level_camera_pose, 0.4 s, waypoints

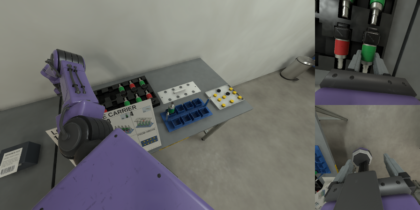R 583 334 -7, 0 100 0, 55 0 -84, 94. L -558 611 440, 12 96 -26, -91 0 -42, 37. Base. Head 38 56. Camera 667, 0 83 56, 100 0 0
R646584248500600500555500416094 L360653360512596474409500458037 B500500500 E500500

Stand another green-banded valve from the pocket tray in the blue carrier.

L388638360514589456401509487000 E499500
